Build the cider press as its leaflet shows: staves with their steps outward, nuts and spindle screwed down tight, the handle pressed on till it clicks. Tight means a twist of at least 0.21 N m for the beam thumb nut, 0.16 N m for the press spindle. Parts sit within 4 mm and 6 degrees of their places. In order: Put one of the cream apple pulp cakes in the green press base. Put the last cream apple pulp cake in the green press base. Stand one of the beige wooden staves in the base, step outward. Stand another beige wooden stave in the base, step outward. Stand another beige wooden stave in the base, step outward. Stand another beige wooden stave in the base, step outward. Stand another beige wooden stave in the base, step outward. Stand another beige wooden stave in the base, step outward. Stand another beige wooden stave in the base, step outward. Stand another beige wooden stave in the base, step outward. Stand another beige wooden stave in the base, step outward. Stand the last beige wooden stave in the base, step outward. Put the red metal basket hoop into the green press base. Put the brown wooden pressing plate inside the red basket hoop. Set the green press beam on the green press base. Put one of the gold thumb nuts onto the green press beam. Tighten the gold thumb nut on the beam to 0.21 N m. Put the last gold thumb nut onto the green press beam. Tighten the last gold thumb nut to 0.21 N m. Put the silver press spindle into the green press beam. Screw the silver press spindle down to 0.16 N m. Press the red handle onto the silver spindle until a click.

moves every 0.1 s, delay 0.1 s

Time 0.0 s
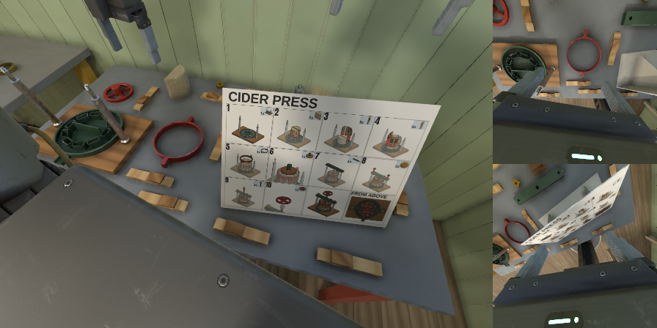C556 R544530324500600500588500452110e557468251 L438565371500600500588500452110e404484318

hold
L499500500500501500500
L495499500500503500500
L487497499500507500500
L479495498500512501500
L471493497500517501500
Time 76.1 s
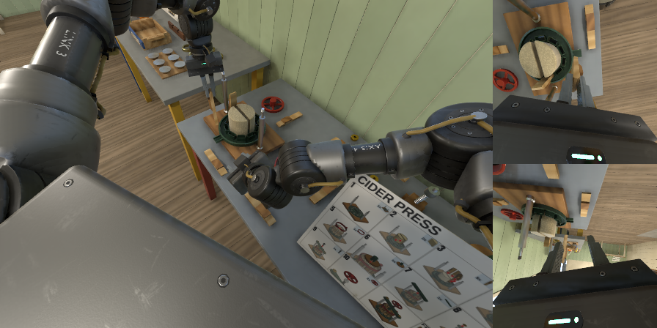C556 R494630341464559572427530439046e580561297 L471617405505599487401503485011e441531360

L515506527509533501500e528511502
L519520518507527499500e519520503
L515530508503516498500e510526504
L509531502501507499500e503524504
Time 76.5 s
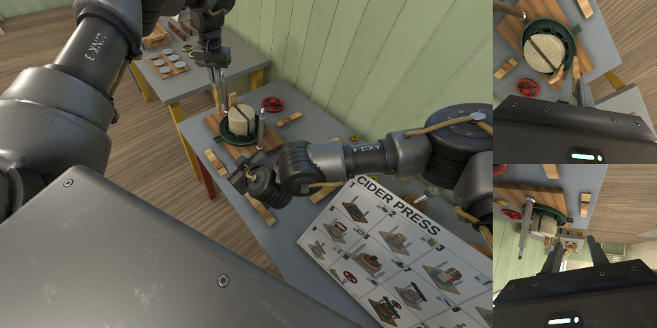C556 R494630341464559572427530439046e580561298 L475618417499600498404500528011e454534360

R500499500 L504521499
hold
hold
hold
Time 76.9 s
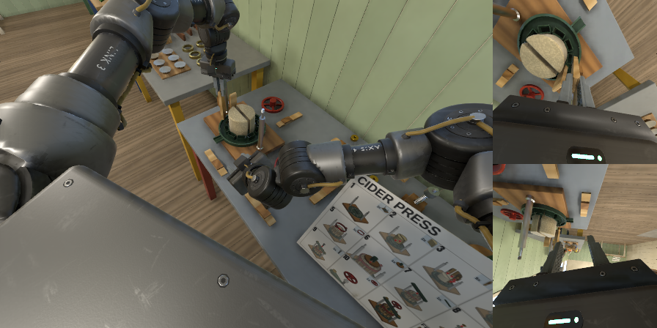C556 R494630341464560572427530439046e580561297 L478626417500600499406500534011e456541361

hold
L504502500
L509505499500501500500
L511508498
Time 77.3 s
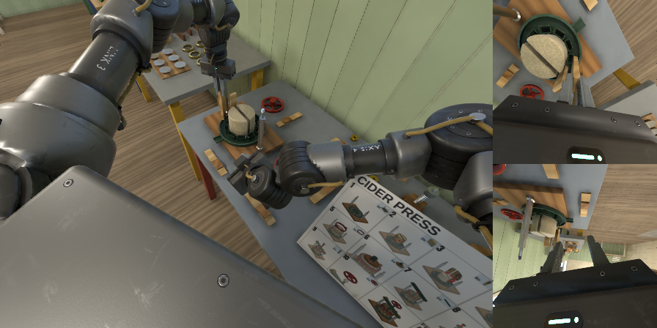C556 R494630341464560572427530439046e581561297 L479627417500600499406500534011e457541361

L510509498
L506511499500501500500
L502513500
L500516500e503516501
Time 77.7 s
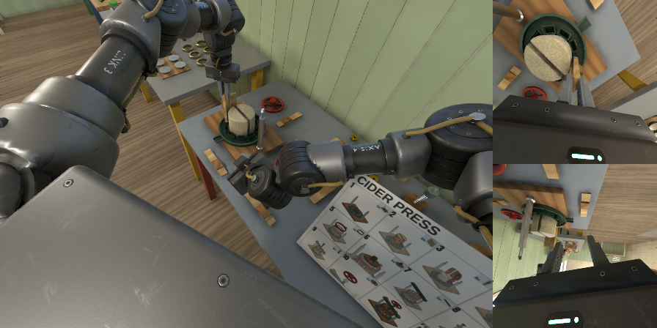C556 R494630341464559572427530439046e580561297 L482630416500600499406500535011e459543361

L500517500
L500513500
hold
hold
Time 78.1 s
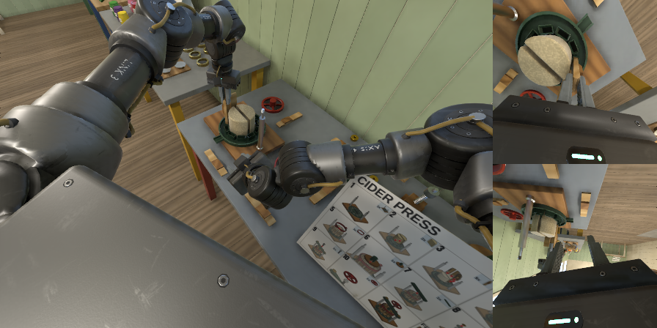C556 R494630341464560572427530439046e580561297 L482636416500600499406500535011e460549361

hold
L500500500500500500523
hold
hold
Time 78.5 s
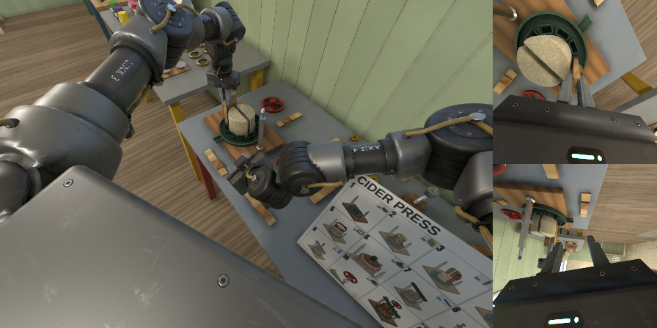C556 R494630341464559572427530439046e580561297 L482636417500600499406500535013e460549361

hold
hold
hold
hold
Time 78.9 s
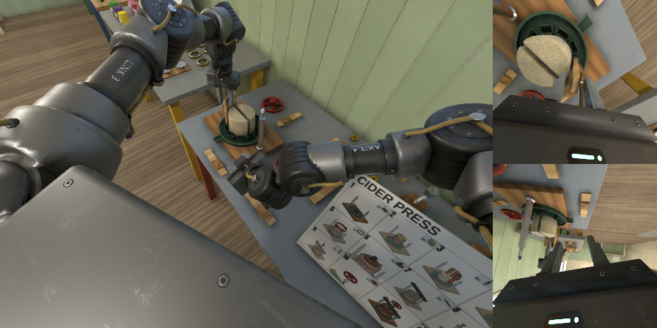C556 R494630341464559572427530439046e580561297 L482636417500600499406500535034e460549361

hold
R499482501500500501500 L501483499
R498464501500499501500 L502466497
R498451501 L510455487499501500500
R499451499e497462502 L516458473498502500500
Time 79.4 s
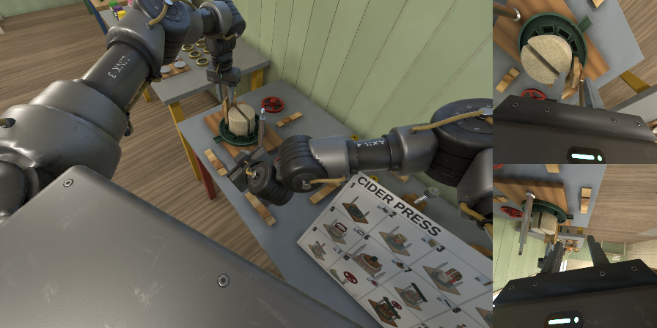C556 R494624341463559572427529438046e581557297 L482631416500600499406500535034e459545360

R501452498e495458501 L521462462498503499500
R502454499500501499500e494458498 L520464456498503499500e473463495
R501469499 L516465452499504499500e473463493
L512466449499504500500e475462490
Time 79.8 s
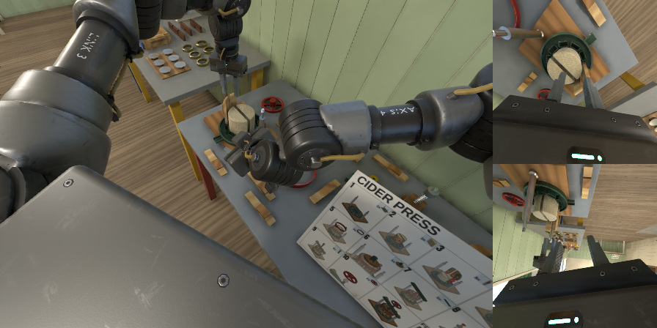C556 R494604341463559572427530438046e580540297 L490614402501600497408502539034e448528359

L507469447500504500500e474466489
R501500500 L503471447501505500500e475466487
L498473446502505500500e475468486
L495476448502505500500e477474487
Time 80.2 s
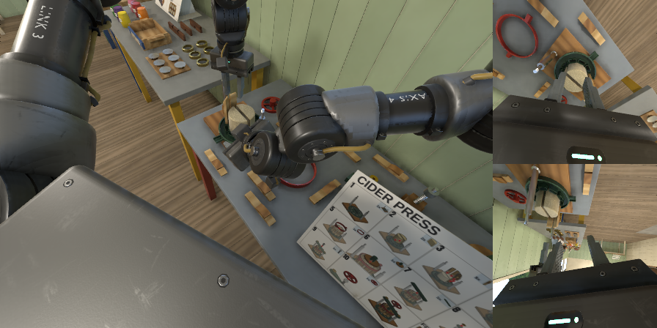C556 R494603341464559572427530439046e579539297 L492604385501600499410501544034e441518356

L495484464
L497493483
L500500497
hold
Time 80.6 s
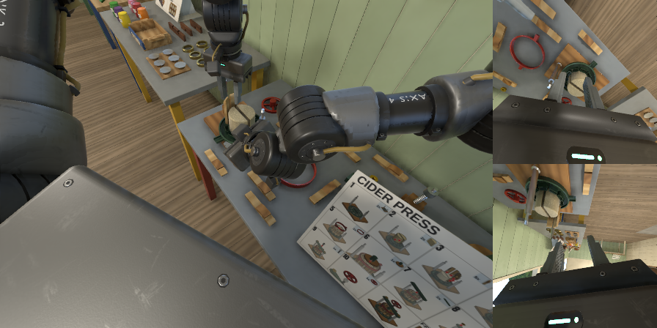C555 R495603341464559572427530439046e580540298 L491597371501600501412500548034e434511353

R500500500
hold
hold
L500500498
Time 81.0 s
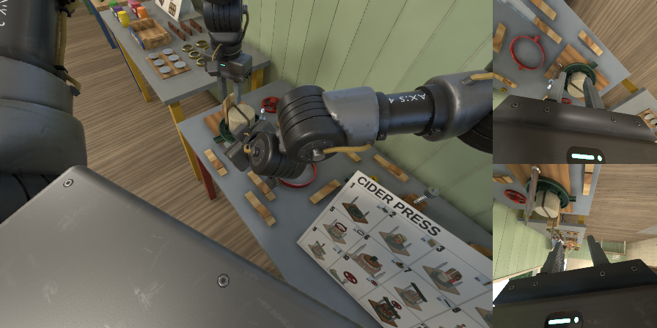C556 R494603340464560572427530439046e579539297 L491597371501600500412500548034e434512352

hold
hold
hold
L500499499
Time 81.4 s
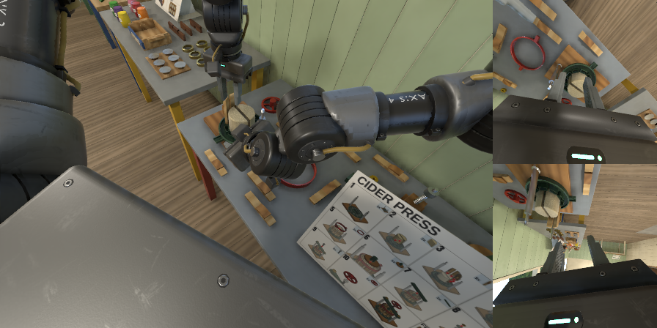C556 R494603340464559572427530439046e579539297 L491597371501600500412500548034e434512352

hold
B500500505
B500500516
B500500527
R498500500 L498500500 B500500526
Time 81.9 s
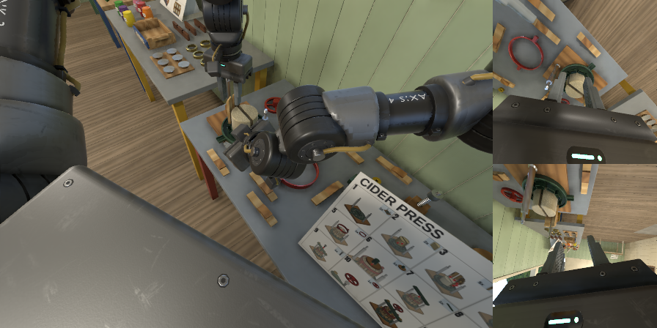C556 R494603341464559572427530439046e580539296 L491597370500600500412500548034e435511353

L498500500500500500500 B501500515
B509500503
B522500499
B537500499
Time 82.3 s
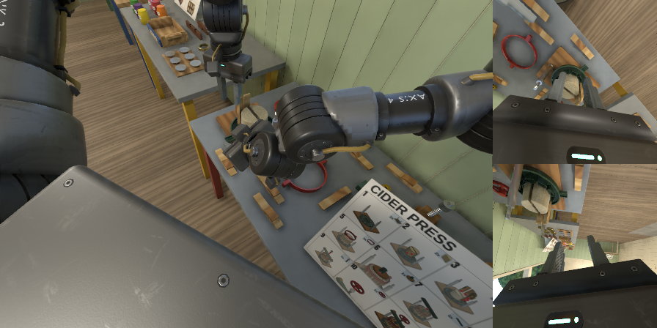C555 R495602341464559572427530439046e580540298 L491597371501600501412500548034e435512352

B548500500
B557500500
B562500500
B562500500
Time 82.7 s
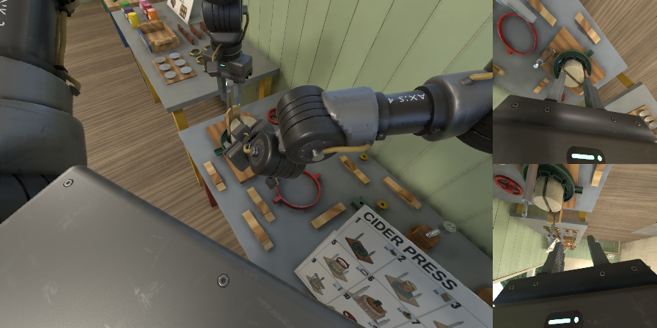C556 R494603340464560572427530439046e578539294 L491597370500600500412500548034e433511349

B558500500
B551500500
B541500500
B527500501
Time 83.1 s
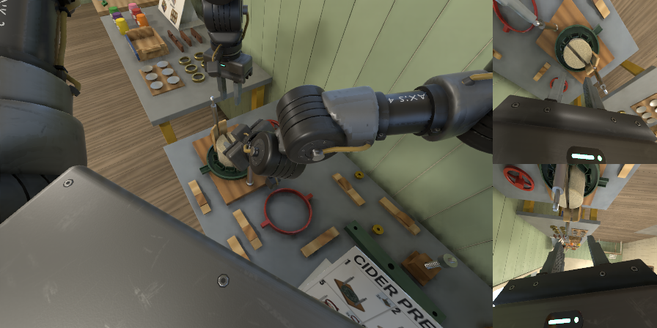C556 R494603340464560572427529439046e578539295 L491597370500600500412500548034e433511350

hold
hold
hold
hold
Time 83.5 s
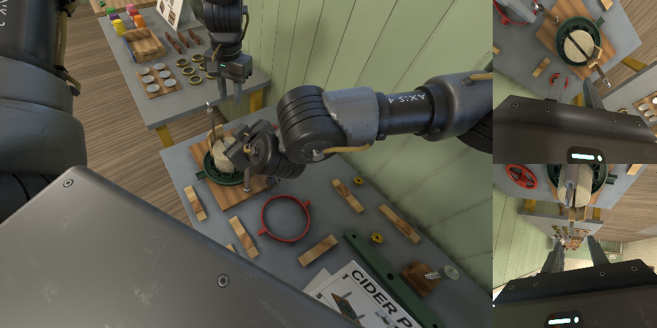C556 R494603341464560572427530439046e579539297 L491597370500600500412500548034e434511352

hold
hold
hold
R500499498
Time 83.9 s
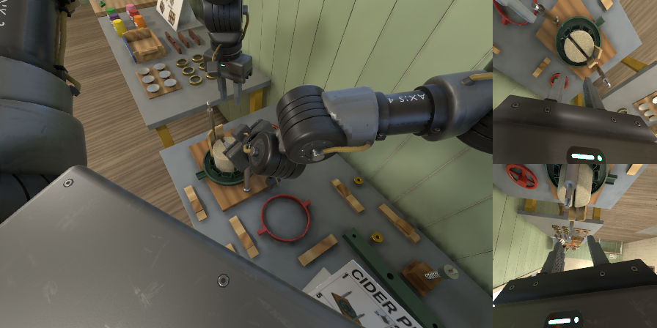C556 R494603340464560572427530439046e579539297 L491597370500600500412500548034e434511351

hold
hold
hold
R515514490491510504500
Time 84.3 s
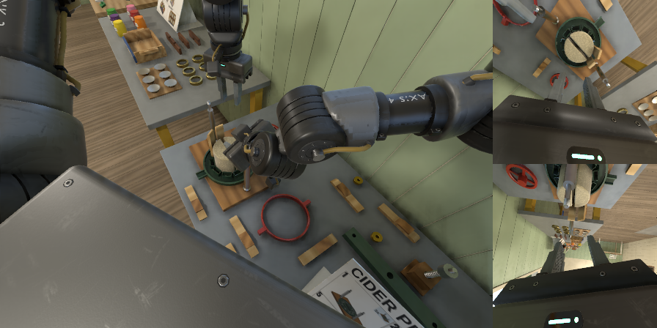C556 R494603341464559572427530439046e579539297 L491597371500600500412500548034e434511352

R530526478483521508500
R541535471478529511500
R542535472479531511500
R543537472479531510500e499497500
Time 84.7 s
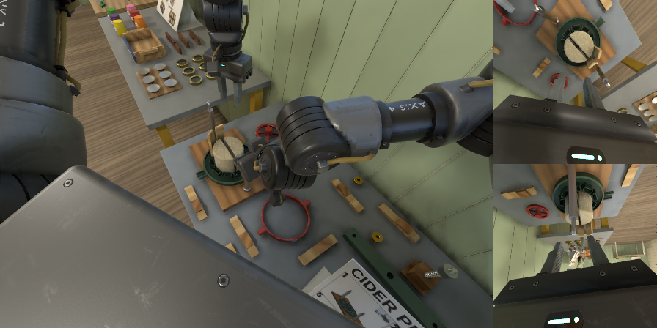C556 R507614332477572565408507460046e580542298 L491597371500600500412500548034e434511352

R543537470479532509500e500491499
R544536468479533509500e503489498
R544536465479533509500e510494497
R545535465480533508500e518501496
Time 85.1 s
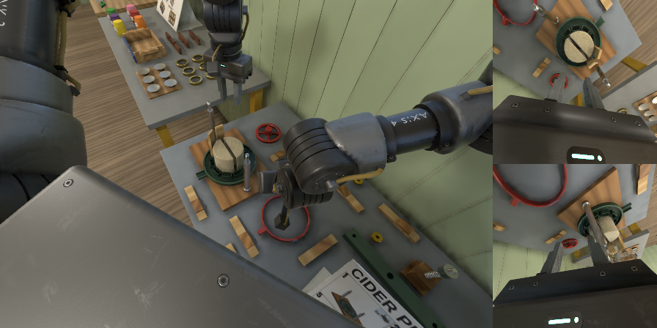C556 R521626321490584553401490496046e581540297 L491597370500600500412500548034e434511352

R544534464480533508500
R543534463481534507500
R542533462481534507500
R541533461481533506500
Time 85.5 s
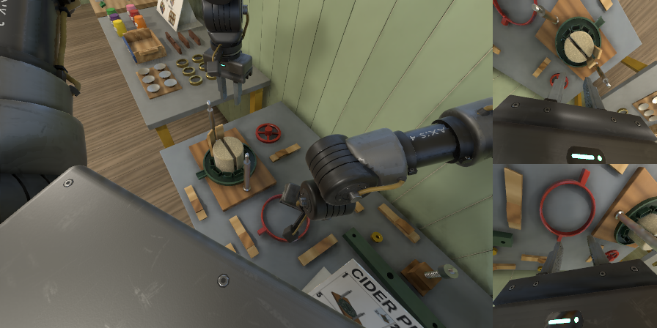C556 R537639307499595532410484542046e589543295 L491597370500600500412500548034e434511352

R540531461481533505500
R540531460480533504500
R538529462481531503500
R525519474488520502500
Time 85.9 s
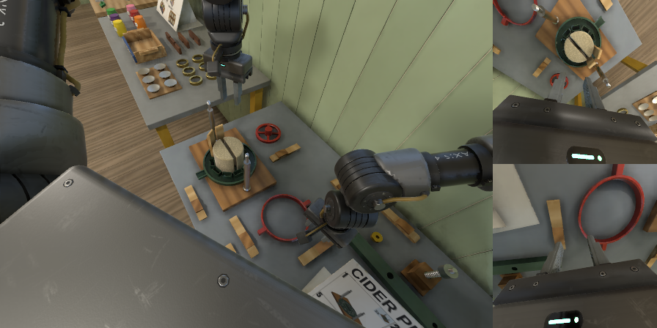C556 R553651292501600508438494578046e604553289 L491597371500600500412500548034e434511352

R511509488494509501500
Re501497500
hold
hold
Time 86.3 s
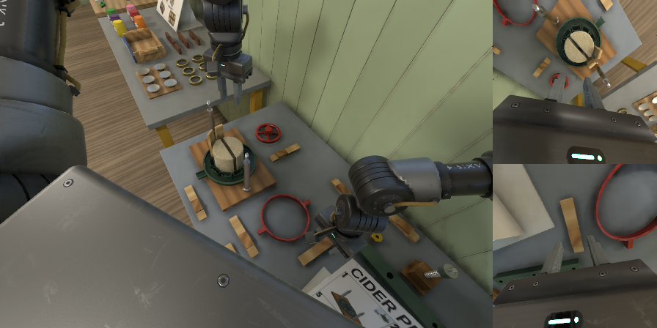C556 R557655288500600500449500586046e611558285 L491597371500600500412500548034e434511352

hold
R501516498501500500500
R500531497
R500539496
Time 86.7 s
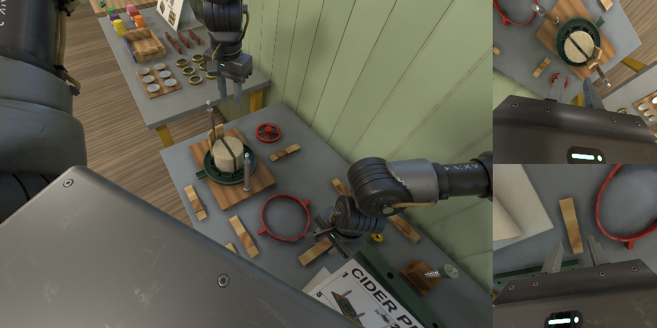C556 R557658287500600500449500586046e611558286 L491597371500600500412500548034e434511352

R500534499
R501526499
R500519500
R500510500
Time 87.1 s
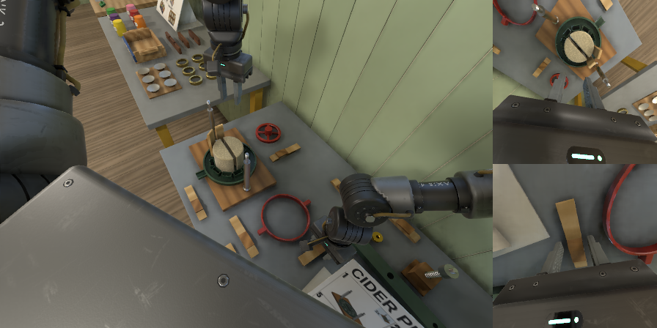C556 R557671287500600500449500586046e610571284 L491597370500600500412500548034e434511352

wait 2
R500500500
hold
R500500500500501499460
R500500500500501500460
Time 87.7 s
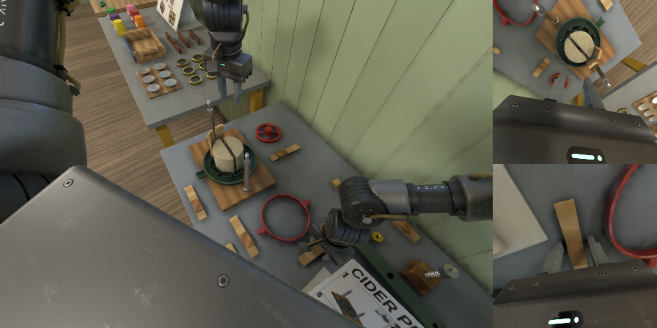C556 R557672287500600500449500586046e610572283 L491597370500600500412500548034e434511352

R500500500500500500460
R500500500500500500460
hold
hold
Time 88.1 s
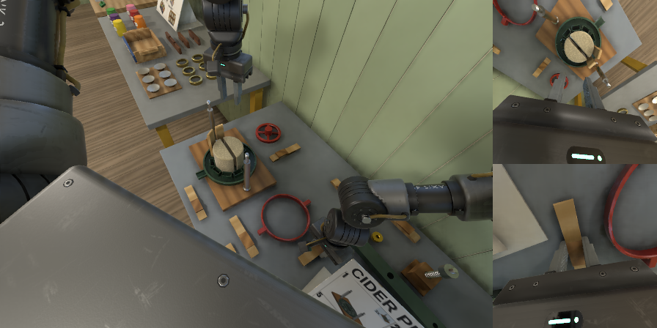C556 R557672287500600500449500586027e610572284 L491597371500600500412500548034e434511352

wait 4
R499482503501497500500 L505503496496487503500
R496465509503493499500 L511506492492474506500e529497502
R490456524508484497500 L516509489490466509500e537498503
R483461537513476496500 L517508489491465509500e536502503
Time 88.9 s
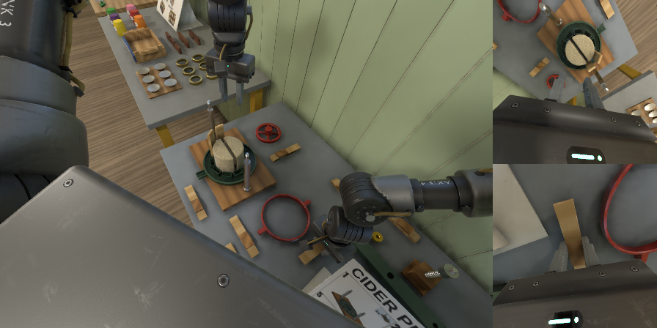C556 R557666288500600502446499584027e610567285 L493598369497600495406499534034e439512353

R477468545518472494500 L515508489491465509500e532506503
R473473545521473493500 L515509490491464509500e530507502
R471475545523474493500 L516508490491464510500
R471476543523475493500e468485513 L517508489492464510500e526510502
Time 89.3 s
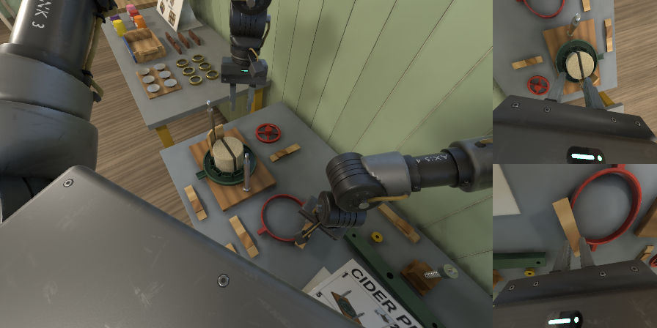C556 R549653303504597523421488561010e599556292 L499601365491598480401488488034e451513353

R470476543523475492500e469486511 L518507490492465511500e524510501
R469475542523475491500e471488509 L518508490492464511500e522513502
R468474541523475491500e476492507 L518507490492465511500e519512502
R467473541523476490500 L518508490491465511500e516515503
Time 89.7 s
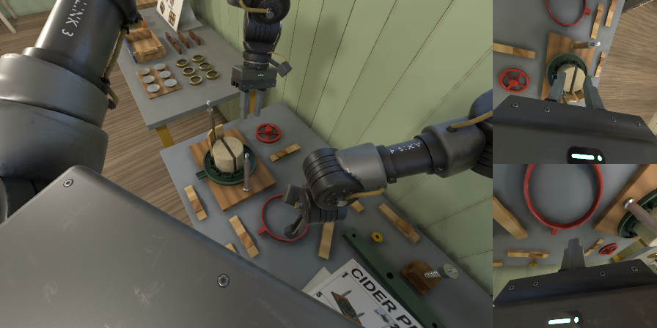C556 R537644320501586551405485527000e587551296 L505604361490593465420472447034e461517354

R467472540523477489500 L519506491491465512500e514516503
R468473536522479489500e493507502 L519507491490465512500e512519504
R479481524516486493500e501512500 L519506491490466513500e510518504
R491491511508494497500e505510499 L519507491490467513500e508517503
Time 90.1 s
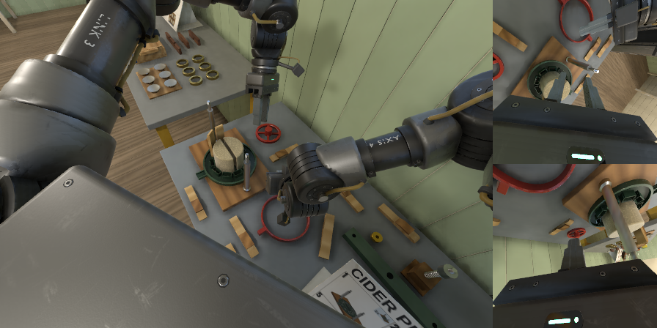C556 R525634335493568573400496493000e581549298 L512607358495587451457454422034e467523355

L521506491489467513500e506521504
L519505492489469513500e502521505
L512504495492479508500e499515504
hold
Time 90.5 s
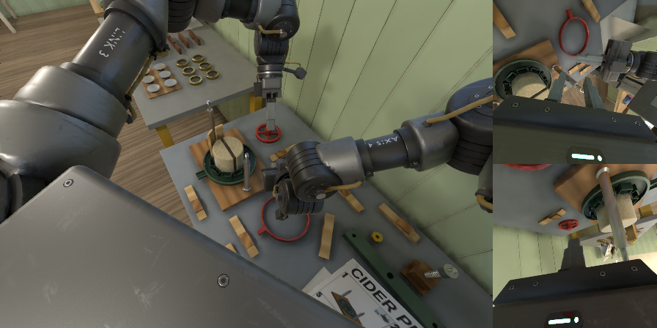C556 R523631338490563577401500488000e581551298 L520609354504579439501439421034e469530357

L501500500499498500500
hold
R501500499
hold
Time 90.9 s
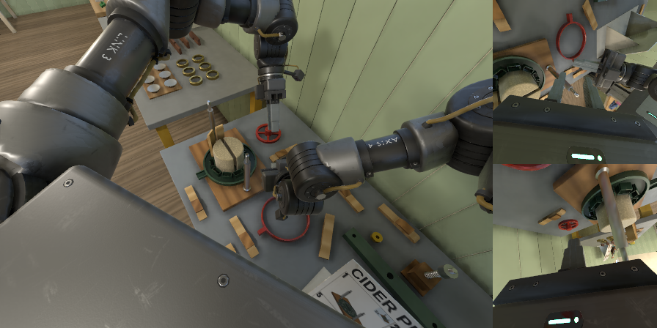C556 R523631338490563577401500488000e582551298 L521610354507577437510436423034e469532357

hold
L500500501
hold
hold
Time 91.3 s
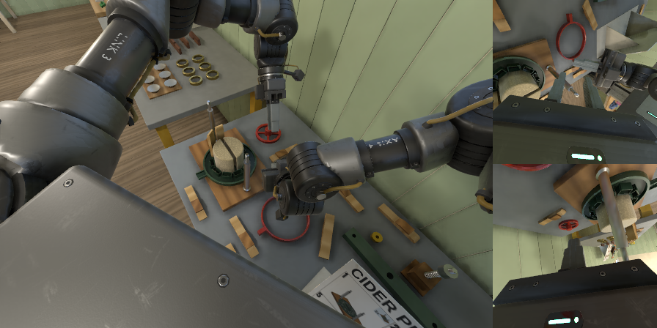C556 R523631338490563577401499488000e582551297 L521610354507577437510436423034e469532357

hold
R517511486490504501540
R535522473480509502540
R547528463473512502540e533499490
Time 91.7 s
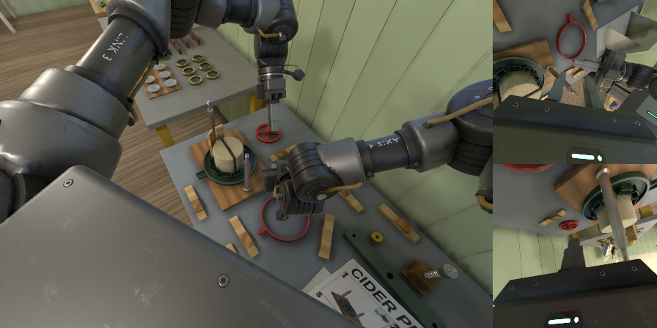C556 R527634335492568573400498491000e587552296 L521610354507577437509436423034e470532357

R548527461472513502538e534498489
R547526459472513502500e535498486 L500500500
R546525458472513502500e538501485 L499500500
R545524456472513502500e538504483
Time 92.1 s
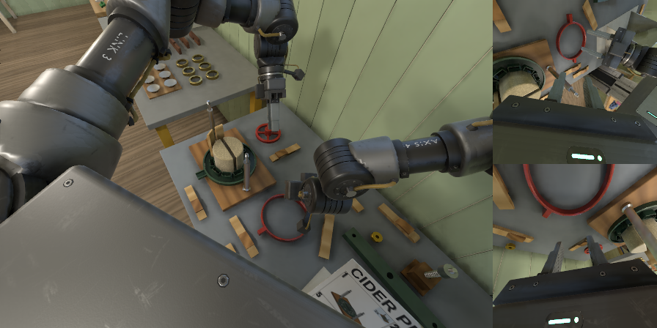C556 R542643322499587549400495507046e596551293 L521610354507577437509437423034e469532357

R545523455472514503500e537506480
R544522455472514503500
R542519457474514503500
R528512471482509502500
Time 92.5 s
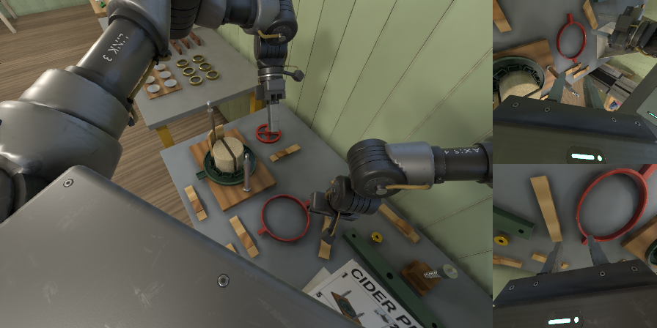C556 R560653304501599511404498528046e613554284 L521610354507577437509436423034e469532357

hold
hold
hold
hold
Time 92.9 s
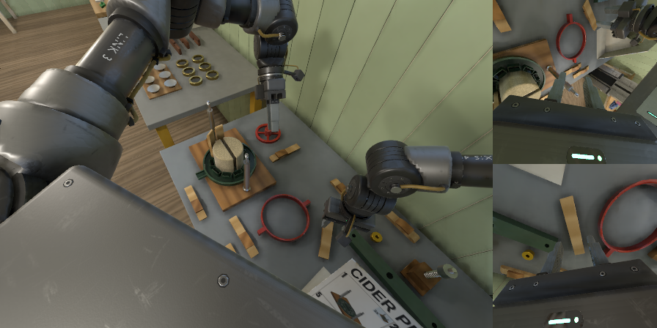C556 R565655298499600500406499533046e616555282 L521610354507577437509437423034e469532357

hold
R501516497500500499500
R501532495
R500540495
